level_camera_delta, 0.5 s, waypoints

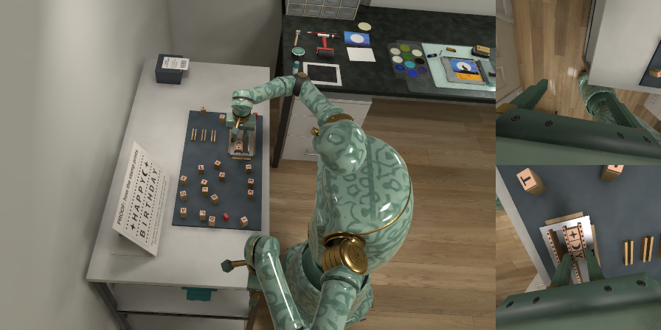R 53 1283 1076, 0 100 0, -100 0 3, 27. L 98 1154 437, 0 100 1, 11 -1 99, 110. Base. Camera 2165, 5 80 59, 100 -7 0

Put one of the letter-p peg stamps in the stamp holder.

R470478471500459500500 L500500500 B500500500
